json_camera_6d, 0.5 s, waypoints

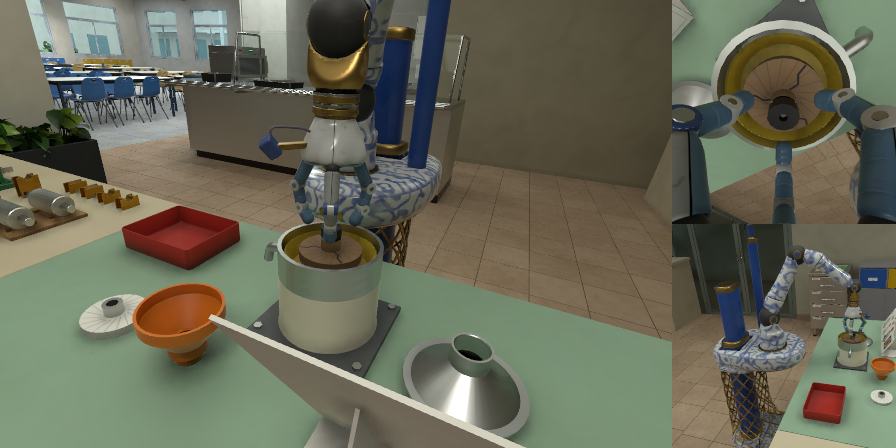R -7 -4 517, -4 91 41, 2 -41 91, 62, tips 0 -39 146, 34 20 147, -34 19 146. Base. Camera 400, 4 -91 -42
{"arm": {"position": [-0.007, -0.004, 0.517], "rotation": [-0.999, -0.048, 0.002, 0.022, -0.413, 0.910], "gripper": 0.062, "thumb": [0.000, -0.039, 0.146], "index": [0.034, 0.020, 0.147], "middle": [-0.034, 0.019, 0.146]}, "base": [0.000, 0.000, 0.000]}

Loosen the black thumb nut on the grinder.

{"arm": {"position": [-0.007, 0.002, 0.520], "rotation": [-0.955, -0.165, 0.246, 0.291, -0.381, 0.877], "gripper": 0.062, "thumb": [0.000, -0.039, 0.146], "index": [0.034, 0.020, 0.146], "middle": [-0.034, 0.019, 0.146]}, "base": [0.000, 0.000, 0.000]}
